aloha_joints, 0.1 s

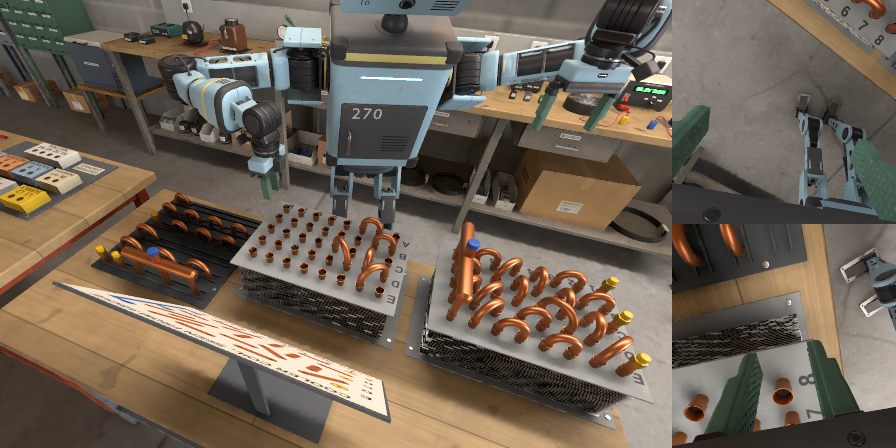R joints 101 79 -91 136 -96 86 -11, 319 -332 183, 0 1 -100, -93 37 0, 36. L joints 142 60 -95 104 114 -110 48, 409 331 440, 0 0 -100, 0 -100 0, 110. Torso joints 474. Base. Camera 1027 -199 705, -74 6 -67, 4 100 5
[2.478, 1.044, -1.659, 1.820, 1.987, -1.914, 0.837, 1.00, 1.768, 1.387, -1.590, 2.380, -1.673, 1.493, -0.191, 0.33, 0.474, 0.000, 0.000, 0.000]

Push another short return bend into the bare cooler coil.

[2.478, 1.043, -1.659, 1.820, 1.986, -1.914, 0.836, 1.00, 1.718, 1.565, -1.599, 2.383, -1.705, 1.442, -0.361, 0.33, 0.474, 0.000, 0.000, 0.000]
